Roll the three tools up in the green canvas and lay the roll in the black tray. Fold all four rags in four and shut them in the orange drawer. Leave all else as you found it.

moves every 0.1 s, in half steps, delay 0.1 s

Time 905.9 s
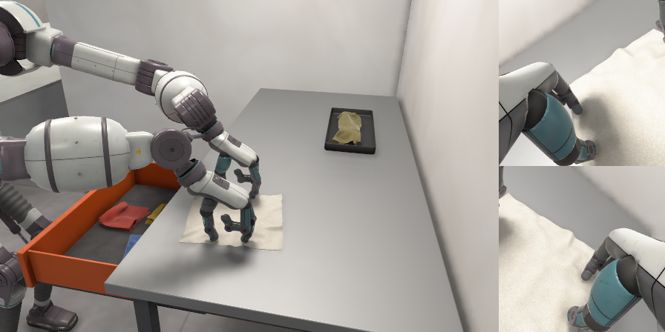C526 R490639444500600499599500490027t522526653i522592654m508554592e354577416 L495640495499600500401499510028t522475653i522408654m508446592e420589603

R504512499t501518496i502482496m500500496 Lt500499500i500502500
R504508499i501491498m500500496 L504510499t500489499i501510499m500500497
R506506501t500502501i500499501m500500496 L504510499t502480496i503518496m500501496
Rt499498502i499503502m500500496 L504510499t501478495i503521495m500500496
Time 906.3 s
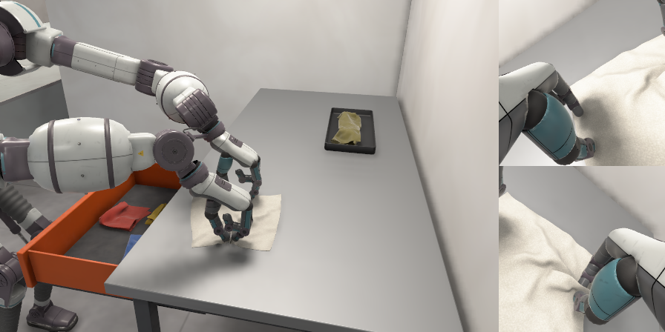C526 R491640443498600500599502490000t523548649i525569650m509554586e355577417 L496640495499600500401499510022t522471653i522412654m509446592e420589602

R506506499t499496502i499504502m500500496 L504508501t501483495i502516496m500500496
Ri499505503 L506504501t500490497i501510498m500500496
R504508499t500495502i499506503m500500501 Lt501493499i501507499m500500496
R504510499t499492503i498510503m500500512 L506502499t500491498i501508498m500500496
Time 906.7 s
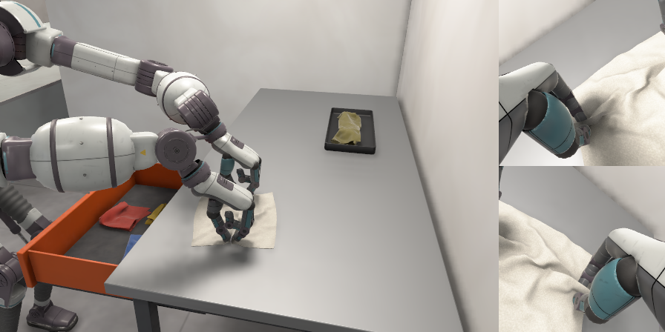C526 R492640444498600500599502490000t522545650i525570652m509554581e356577417 L497641495498600500401498510000t523453649i525431650m509446586e420589601

R504510499t499492503 L506504499i501508498m500500496
R504512499t500497501i499507502m500501508 L506504499i501509498m500500496
R504512497t500502500i499502501 L506504499t500491498i501508498m500499497
R504514497t501509498i501495499m500500497 L506506499t501488497i502510497
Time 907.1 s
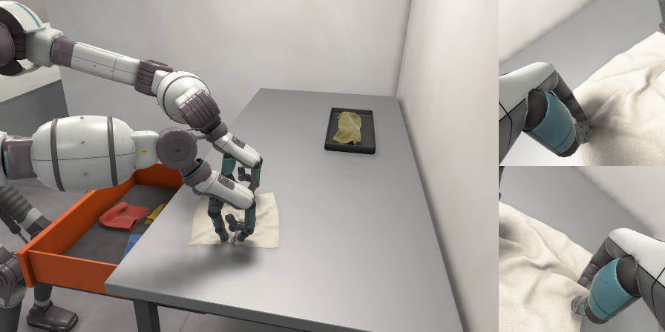C526 R493639444498600500599501490006t521538653i524576654m509554593e356577418 L497641495498600500401498510000t523453650i525432652m509446581e420589601

R506514499t502517496i502488497m500499496 L506506499t501487496i502511496m500498498
R506512499t502521493i503482494m500499496 L508506501t501486495i502513495
R508510499t502516494m500500496e507496505 L510506500t501485495i502514495
R510510498t502516494i502487495m500500496e505494505 L510506498
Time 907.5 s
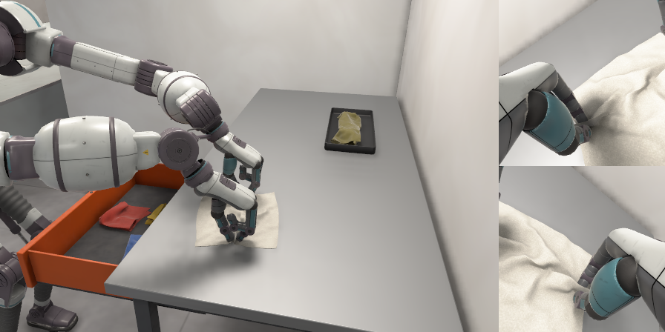C526 R493640444498600500599502490000t522548651i525569652m509553589e357577418 L498641495498600500401498510000t522452651i525432652m509444579e420589601

Rm500500496 L508506499t501484495
Rt502516494i502486495m500500496 Li503515494
Rm500500496 Lt502483494
Rm500500496 Li503516494
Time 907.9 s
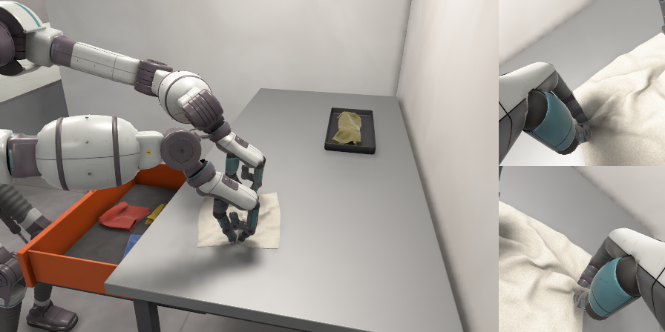C526 R494640443498600500599502490000t522549651i525569652m509554584e358576419 L499641495498600500401498510000t522452651i525432653m509444578e420589600

Rt502517494i503485495m500501497 Lt501483494
Rm500501498
Rt502518494m500502498
Ri502485494 L502508498t501482493i502517493
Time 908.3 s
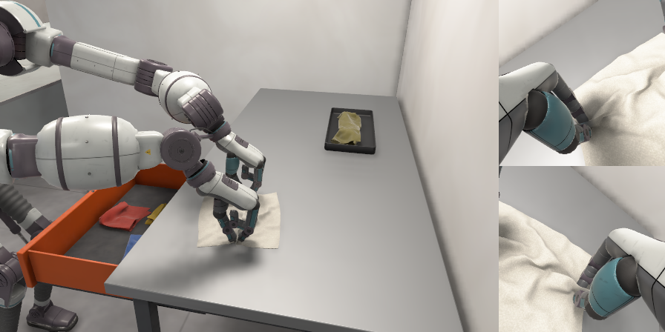C526 R495640443498600500599501490000t522548652i526568653m509555579e358576419 L499641495498600500401498510000t523452652i526432653m509444578e420589600

Rt502519493i502484494
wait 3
Rt502520493
R502508500 L502504500
R502506500 L502502498
R502502500i502483493 L502498498
R500498502 L502494498
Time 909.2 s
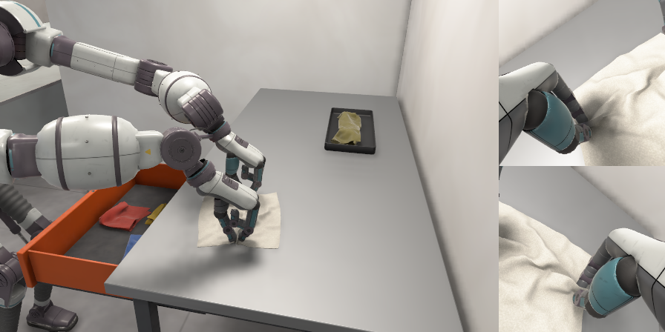C526 R495640443498600500599502490000t522549652i526569653m509556579e358576419 L499640495498600500401498510000t522452652i525432653m509444578e420589600

R500492502t502520492 L502490498
R500488500 L500488498
R500486500 L500486498
R498488502 L500486500
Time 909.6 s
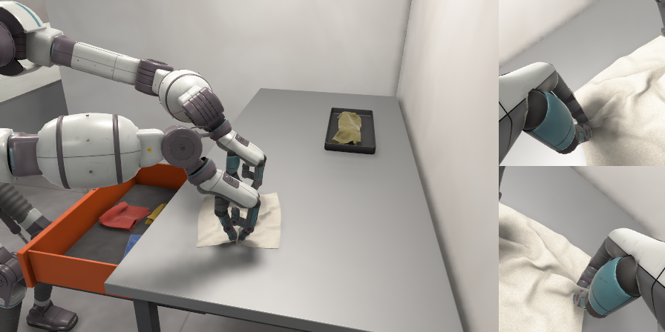C526 R495638443498600500599502490000t522549652i525569653m509556579e358575419 L500639494498600500401498510000t522452652i525432653m509444578e420588600

R500486502 L500486500
R500486500 L500488500
R500484500 L500486498500500498500
R498484500 L498484498e503488504
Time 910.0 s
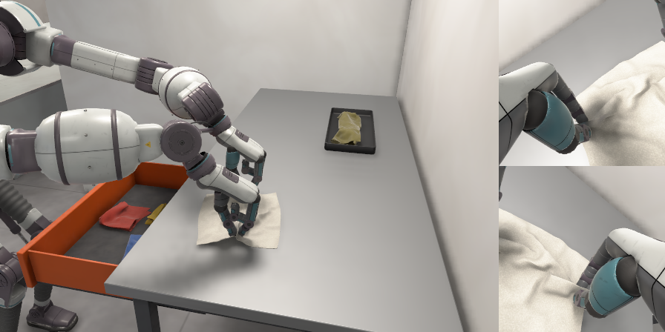C526 R495635444498600500599502490000t522549652i525569653m509556579e358574419 L500636494498600500401498510000t522452652i525432653m509444578e420587600

R500480500502500498500 L498480498e504486501
R500480500 L500478500e504486501
R500480500 L500480500
R500478500 L500478500500500498500
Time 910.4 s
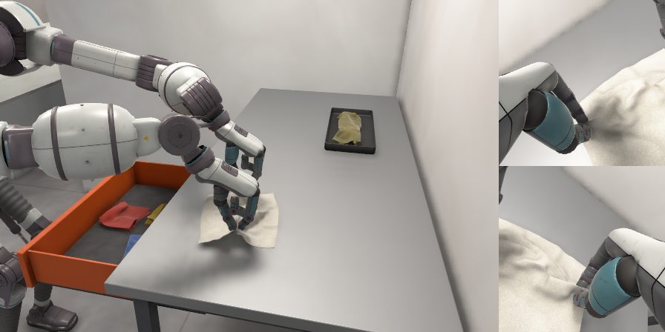C526 R495631444499600500599501490000t522549652i525569653m509556579e358573418 L499632494499600500401499510000t522452652i525432653m509444578e421584600

R500476500 L500478500
R498478500 L500478500
R500486500 L500486500
R500496500
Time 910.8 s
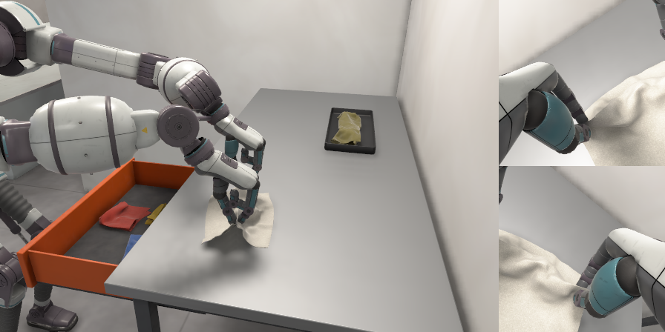C526 R495627444499600500599501490000t522549652i525569653m509556579e357571417 L499627494500600500400500510000t522452652i525432653m509444578e421582600

hold
hold
L500500500
hold
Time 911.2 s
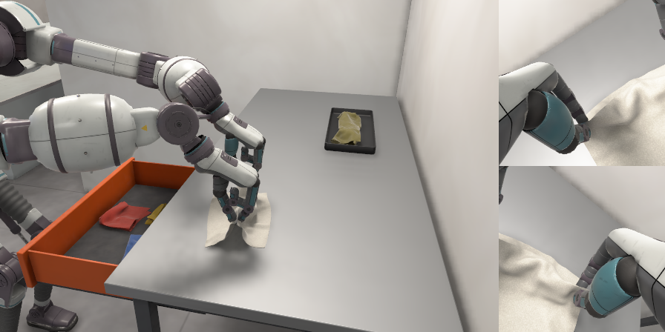C526 R495626444499600500599501490000t522549652i525569653m509556579e358571417 L499627494500600500400500510000t522452652i525432653m509444578e422582600

R500500500500500498500
hold
hold
hold
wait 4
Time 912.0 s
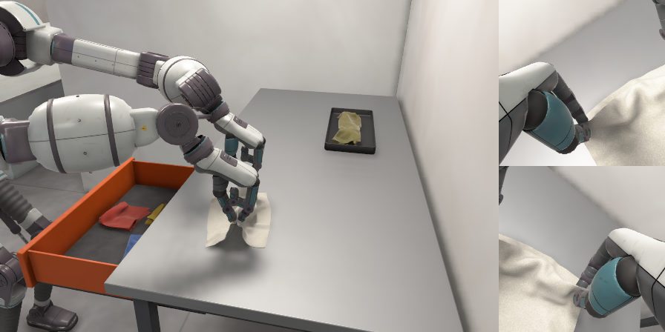C526 R495626444500600500600500490000t522549652i525569653m509556579e357571417 L499627494500600500400500510000t522452652i525432653m509444578e422582600

hold
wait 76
R498490500 L500488500
R498478500500502500500 L500478500500502500500
R496470501e499480496 L500470500
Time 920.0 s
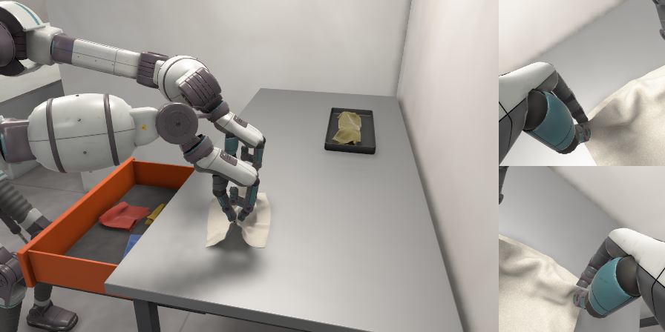C526 R494625444500600500599500490000t522549652i525569653m509556579e357571417 L499625494500600500401500510000t522452652i525432653m509444578e422582600

R496472501500502500500 L498472500500502500500
R498474500500502500500 L500474500500502500500
R498476500 L500476500500502500500
R496478501500502502500 L500478500500502500500
